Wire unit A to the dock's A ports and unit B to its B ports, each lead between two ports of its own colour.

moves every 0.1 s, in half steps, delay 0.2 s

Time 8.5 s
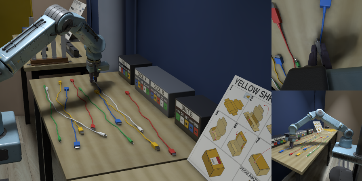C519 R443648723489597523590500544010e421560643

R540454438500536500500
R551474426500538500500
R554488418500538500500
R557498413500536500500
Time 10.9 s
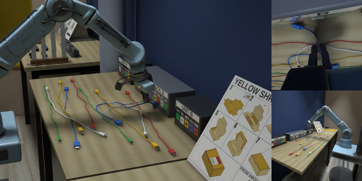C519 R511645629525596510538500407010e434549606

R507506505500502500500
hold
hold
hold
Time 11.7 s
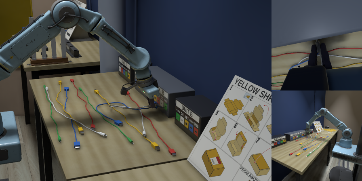C519 R514647630525596509535500406010e436552608

hold
R509496501
R518492502500498500500
R519494504
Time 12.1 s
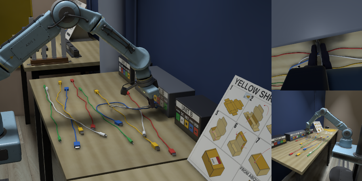C519 R515647630525596509535500406010e436553608

R517496504
R514500505
R514500505
R514500505
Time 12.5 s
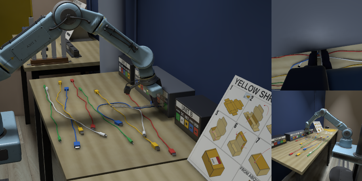C519 R518646631525596510536500407010e438555608

R515500506
R514500505
hold
hold
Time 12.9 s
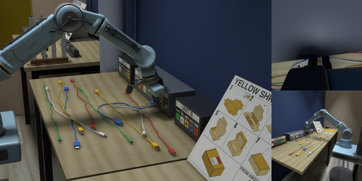C519 R519646631523597509535500406010e439556609

R520500506
R528500509
R525500510
R517500507
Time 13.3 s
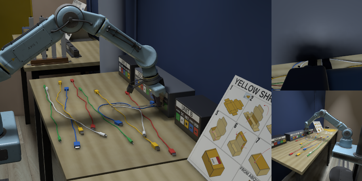C519 R520646632522597509535500406010e440558609

R508500503
R498500499
R497498498
hold
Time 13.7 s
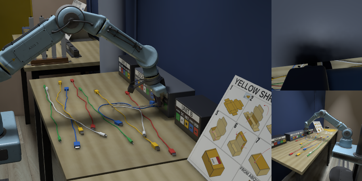C519 R520646632524597509536500407010e439557609

hold
R497498498500500500510
R497498498500500500506
hold
hold
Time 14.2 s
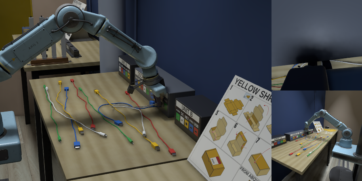C519 R520646632525596510536500407013e439556608

R497488498
R493466500500504500500
R489452498500514500500
R488452496500526500500
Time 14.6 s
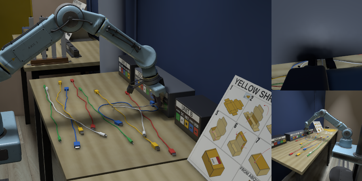C519 R520644631525596510536500407016e437554608

R488464489500534500500
R489476478500538500500
R489488466500538500500
R490496459500536500500
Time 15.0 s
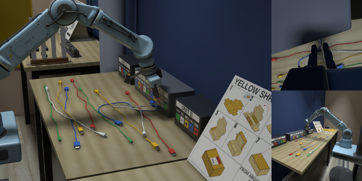C519 R517635629526596504516500401016e432549612

R487500455500538500500
R489502453499538502500
R490502454500536500500
R489502453500538500500
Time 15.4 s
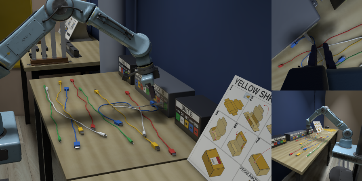C519 R515634620527596497487500401016e429547613

R489500453500538500503
R487500455499536502503
R487502455499538502500
R487502455500538500500e498504513
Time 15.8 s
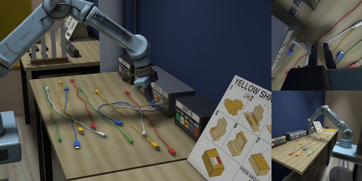C519 R512634610524596490460500408018e428546614

R489502453500538500500
R489500453500538500500
R489502456500536500500
R487502455500536500500
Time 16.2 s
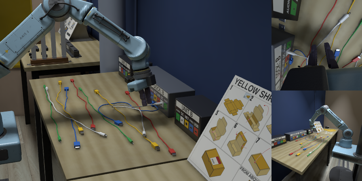C519 R509634599520597483433500426019e428547616

R487502455500538500500
R487502455500538500500
R490502459500534500500
R491500464500528500500
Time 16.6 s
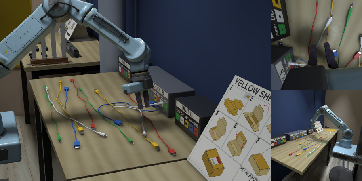C519 R507635591515597478417500444019e429548616

R494500477500518500500
R497500491
hold
hold
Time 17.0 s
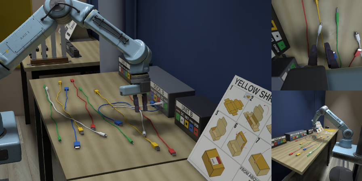C519 R506635584511597476408500460019e430549616

hold
R502502494500508500500
R503504485500518500500
R506508477500524500500
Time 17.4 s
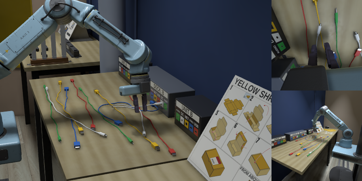C519 R506635584510597476408500462019e430550616

R507510473500528500500
R508512471500532500500
R508520471500532500500
R508544474500528500500
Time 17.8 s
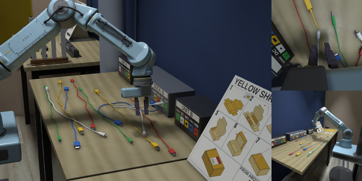C519 R507637578505597474402500482019e434554616

R506566480500522500500
R502566489500514500500
R499552494
R499532497
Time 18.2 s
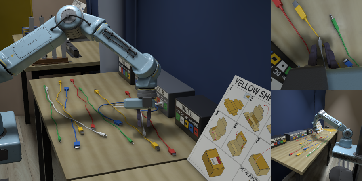C519 R508649574500597474400500498019e441563615

R502516501
R500508500
R501506503
R500504507
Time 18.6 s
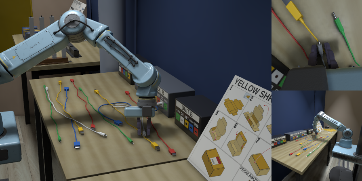C519 R508654574500597474400500499019e442565615

R500502517
hold
R501502503
hold
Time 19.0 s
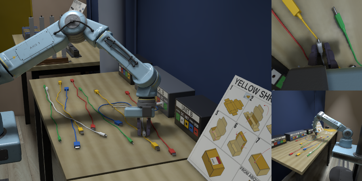C519 R508654576501597474400500499020e442566617

R499502497500500500480
hold
hold
hold
hold
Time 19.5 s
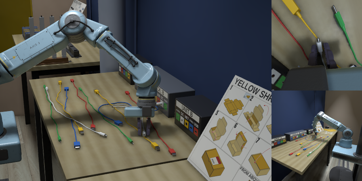C519 R508654576500597474400500499011e442566617

R502502501500500500500
hold
hold
R500478500
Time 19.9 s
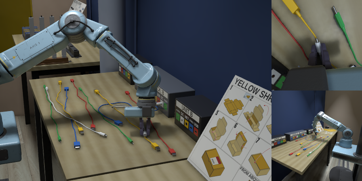C519 R508654576500597474400500499010e442566617

R500452500
R502434501500494500500
R505438503500486500500
R508456506500474500500
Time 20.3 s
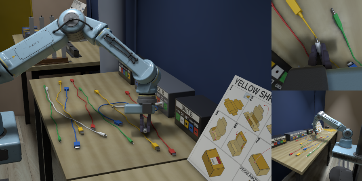C519 R508648576501597474400500498010e440561616

R510474507502466501500
R513484506502464501500
R513484506500462500500
R513484509500462500500
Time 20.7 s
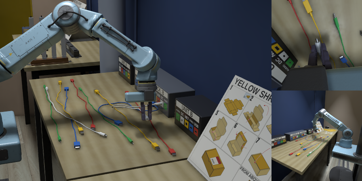C519 R510639577505597475402500478010e437556613

R513486509500462500500
R515490510502462501500
R515492510502462501500
R516496511500462500500
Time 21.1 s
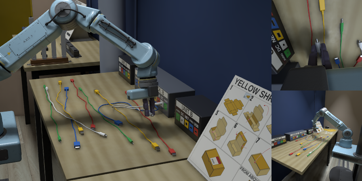C519 R513636579512597478413500451010e435552609

R518498512500464500500
R518500512500464500500
R516502511502462501500
R516502511502462501500
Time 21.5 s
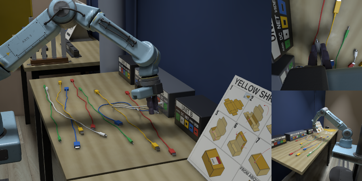C519 R517635582517597482430499429010e436551605

R515506510500466500500
R512510508500468500500
R508512506502468501500
R508512503502468501500
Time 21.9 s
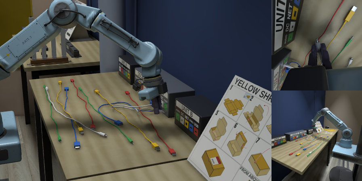C519 R520636584521597488451499413010e437551601

R507514505500470500500
R507516505500470500500
R507516505500470500500
R508514503500470500500
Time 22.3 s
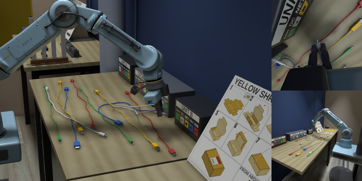C519 R522639585522597494473500404010e439552596

R507514505500470500500
R505514503502468501500
R506514502502468501500
R508516503500470500500
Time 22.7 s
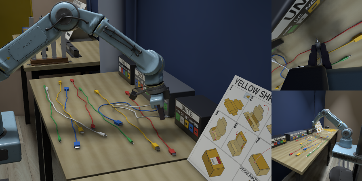C519 R523642586523597499496500400010e440553591

R507516505499470502500
R505514503499470502500
R507514505500472500500
R514512507500476500500
